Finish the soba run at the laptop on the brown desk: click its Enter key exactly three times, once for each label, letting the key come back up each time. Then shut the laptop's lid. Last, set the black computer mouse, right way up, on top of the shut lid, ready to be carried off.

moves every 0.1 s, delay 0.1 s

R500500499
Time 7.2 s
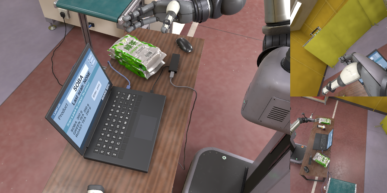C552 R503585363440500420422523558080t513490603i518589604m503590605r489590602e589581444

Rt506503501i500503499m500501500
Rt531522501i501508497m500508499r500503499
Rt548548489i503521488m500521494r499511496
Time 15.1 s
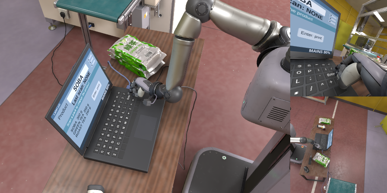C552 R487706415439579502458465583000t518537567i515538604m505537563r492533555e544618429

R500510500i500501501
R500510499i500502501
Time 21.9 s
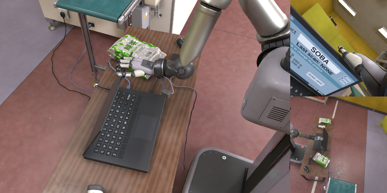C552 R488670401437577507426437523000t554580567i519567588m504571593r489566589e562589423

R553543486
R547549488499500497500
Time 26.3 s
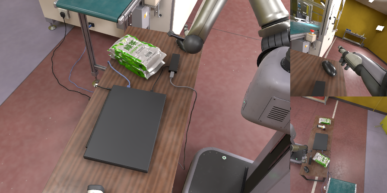C552 R544690475471585543562482577000t554580567i519568588m504571593r488566589e581600462

R514515537493523504500
R513516535494521504500
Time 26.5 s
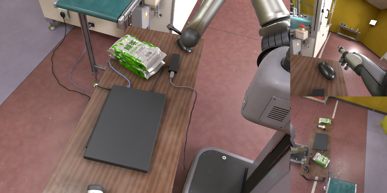C552 R546692481475587543572487568000t554580567i519568588m504571593r488566589e584603465

R510515528495518503500
R507512521496514502500
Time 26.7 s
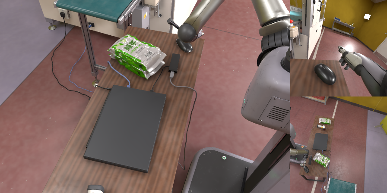C552 R548695487479588543580491559000t554580567i519568588m504571593r488566589e587605468

R504508512
R502503506499504501500
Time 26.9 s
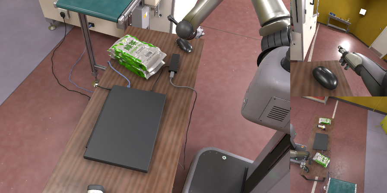C552 R550697492481589542586494551000t554580567i519568588m504571593r488566589e588608470

hold
hold
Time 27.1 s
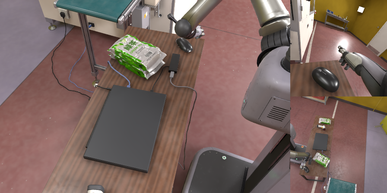C552 R550698493482589542587495549000t554580567i519568588m504571593r488566589e588609470

R500499499
hold
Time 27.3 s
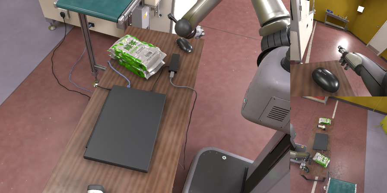C552 R550698493482589542587495548000t554580567i519568588m504571593r488566589e588609470

hold
hold
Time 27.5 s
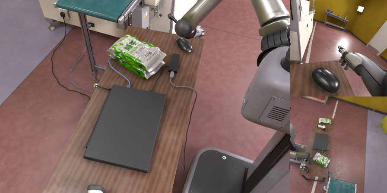C552 R550698493482589542587495548000t554580567i519568588m504571593r488566589e588609470

hold
R499499498
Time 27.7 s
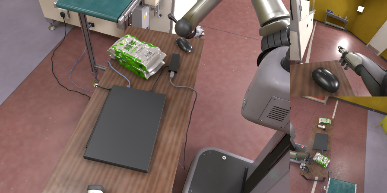C552 R550698493482589542587495548000t554580567i519568588m504571593r488566589e588609470

hold
hold
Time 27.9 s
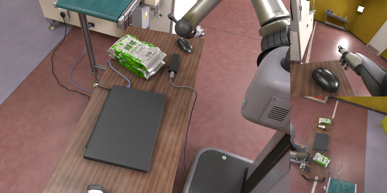C552 R550698493482589542587495548000t554580567i519568588m504571593r488566589e588609470

R500499499
hold
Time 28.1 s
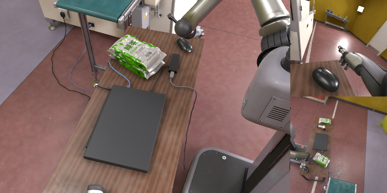C552 R550698493482589542587495548000t554580567i519568588m504571593r488566589e588609470

hold
Rt502498502i500501503
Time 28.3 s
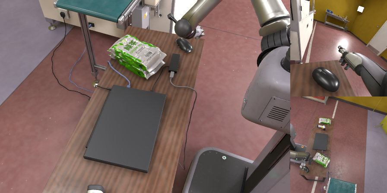C552 R550698493482589542587495548000t554580567i519568588m504571593r488566589e588609470

Rt510482512i500505510m500503503r501496499
Rt506456528i500513516m501508508r501485495
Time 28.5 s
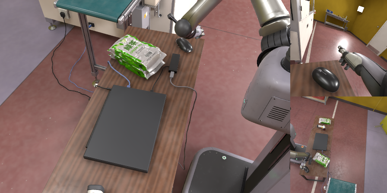C552 R550698493482589542587495548000t554580567i519568588m504571593r488566589e588609470

Rt482433535i500515513m501514510r502473483
Rt453427525i501511506m501514508r502475473
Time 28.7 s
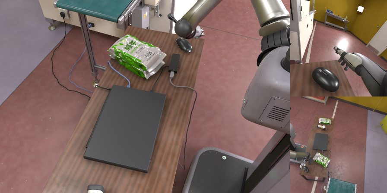C552 R550698493482589542587495548000t563563579i519575599m504574597r489560587e588609470

Rt454449511r502485476
Rt471473499i500504499m501505501
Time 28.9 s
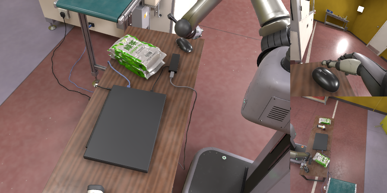C552 R550698493482589542587495548056t543516604i520585605m505585604r490540572e588609470

Rt489490497r501499494
Rt496496498m500501500r500499496
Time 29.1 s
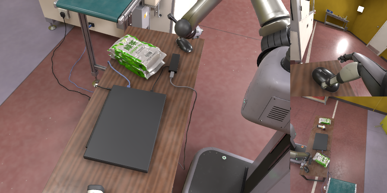C552 R550698493482589542587495548080t517493605i520587605m505589605r491535560e588609470

Rt498498499i500501500r500499497
hold
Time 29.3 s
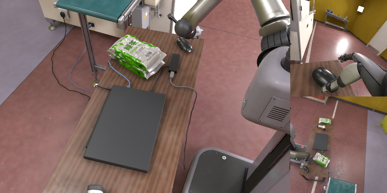C552 R550698493482589542587495548080t514490603i520589604m506590605r492535557e588609470

hold
hold
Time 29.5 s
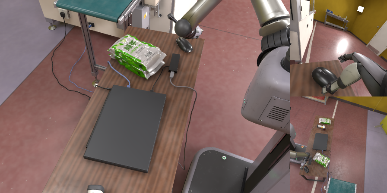C552 R550698493482589542587495548080t513489603i520590604m505590605r492534556e588609470

hold
hold
